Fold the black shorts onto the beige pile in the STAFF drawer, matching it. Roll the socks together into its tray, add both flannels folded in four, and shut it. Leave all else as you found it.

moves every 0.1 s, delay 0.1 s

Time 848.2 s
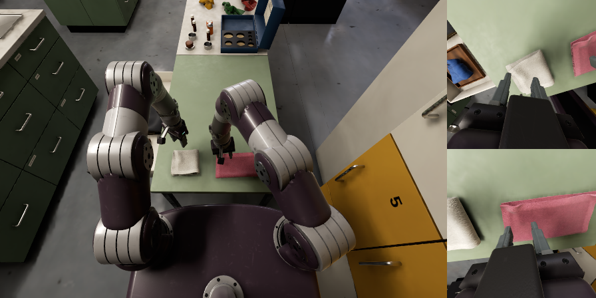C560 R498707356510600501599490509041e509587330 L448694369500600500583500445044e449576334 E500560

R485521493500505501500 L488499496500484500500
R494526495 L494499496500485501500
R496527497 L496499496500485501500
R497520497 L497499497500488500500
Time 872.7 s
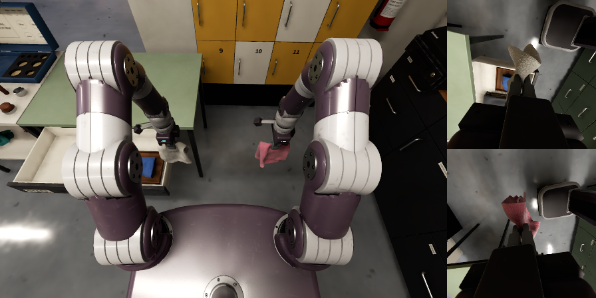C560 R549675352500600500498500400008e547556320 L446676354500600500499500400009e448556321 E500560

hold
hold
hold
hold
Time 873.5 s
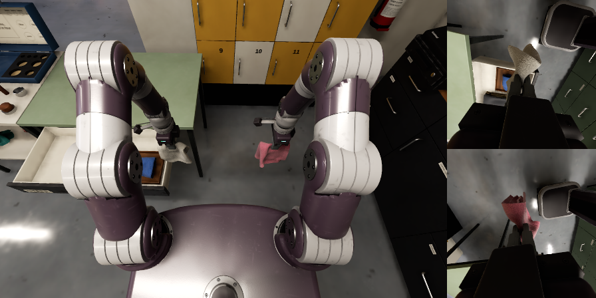C560 R549675352500600500498500400008e547556320 L446676354500600500499500400009e448556320 E500560

hold
hold
hold
hold
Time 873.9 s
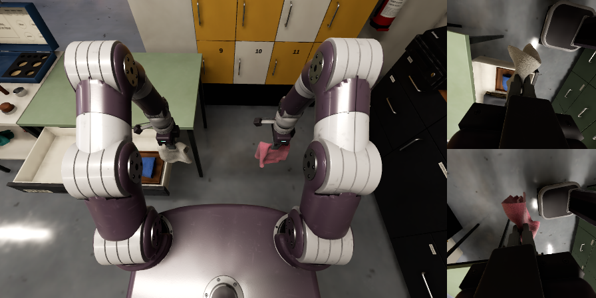C560 R549675352500600500498500400008e547556320 L446676354500600500499500400009e448556320 E500560

hold
hold
hold
hold
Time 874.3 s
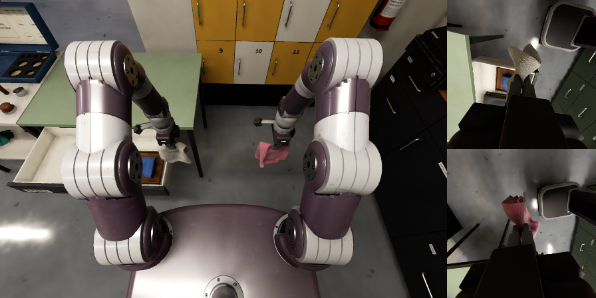C560 R549675352500600500498500400008e547556320 L446676354500600500499500400009e448556320 E500560

hold
hold
hold
hold
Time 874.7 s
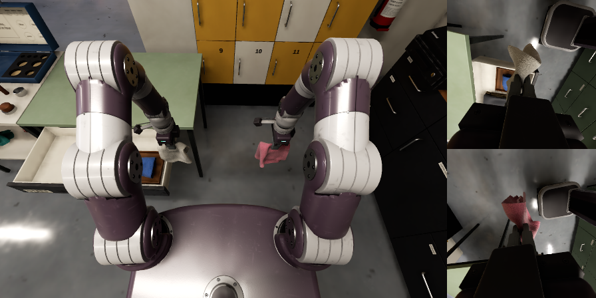C560 R549675352500600500498500400008e547556320 L446676354500600500499500400009e448556320 E500560

B500504500
B500509500
B500513500
B501518500
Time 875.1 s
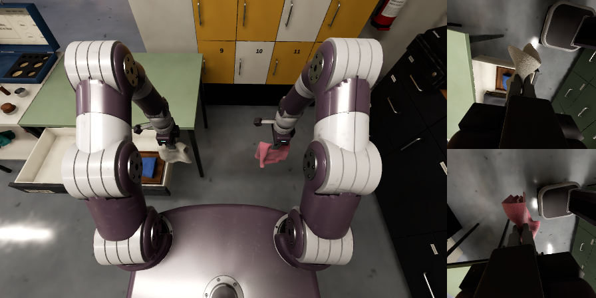C560 R548675352499600500498500400008e547556320 L446676354499600500499500400009e447556320 E500560

B501523499
B501528499
B500533500
B500537500
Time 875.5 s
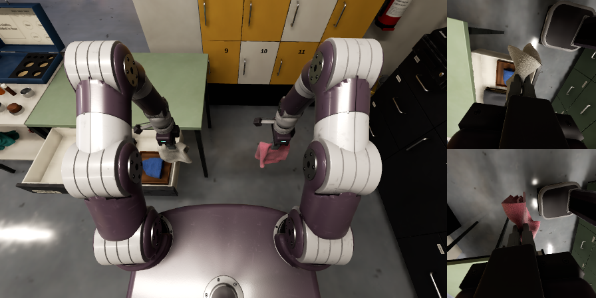C560 R548675352500600500498500400008e549556320 L446676354499600500499500400009e449556320 E500560

B501541499
B501545499
B501548499
B501552499
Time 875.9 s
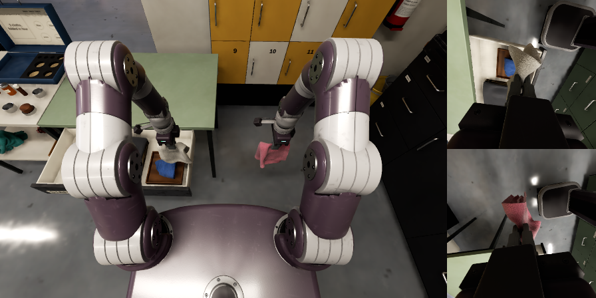C560 R549675352500600500498500400008e550556320 L446676354499600500499500400009e450556320 E500560

B501556499
B501559500
B502561500
B502564499
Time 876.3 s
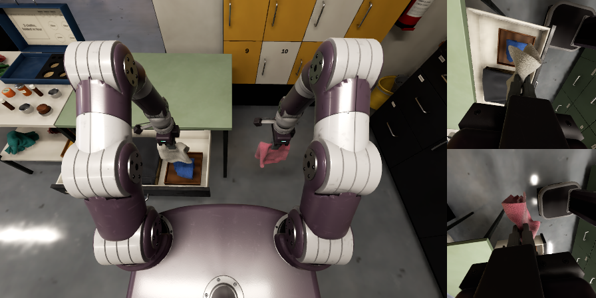C560 R549675352500600500498500400008e551556320 L446676354499600500499500400009e451556320 E500560

B501567499
B501568499
B502570499
B502571499
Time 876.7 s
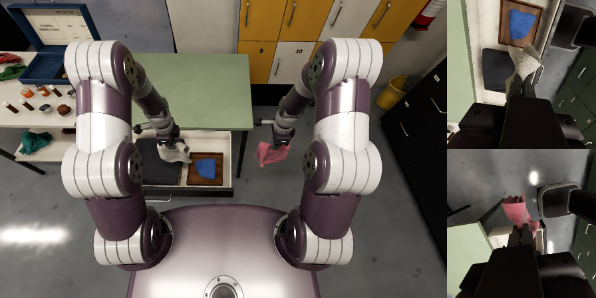C560 R549675352500600500498500400008e551556320 L446676354500600500499500400009e451556320 E500560

B501572499
B501573499
B502574499
B502573498
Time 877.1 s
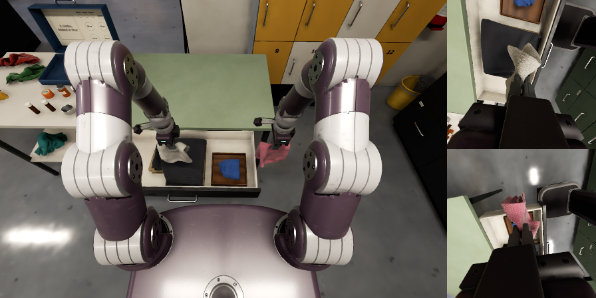C560 R549675352500600500498500400008e551556320 L446676354500600500499500400009e452556320 E500560

B502572498
B501572499
B501571499
B501569499
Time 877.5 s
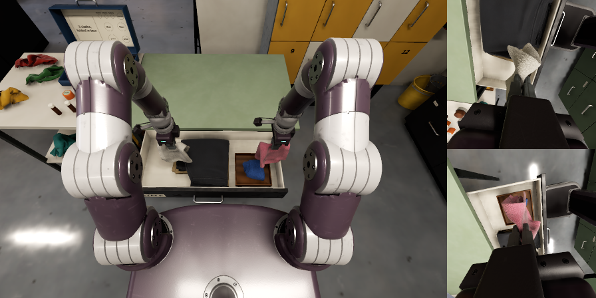C560 R549675352500600500498500400008e551556319 L446676353500600500499500400009e452556320 E500560

B502568499
B502566499
B501564499
B501561499
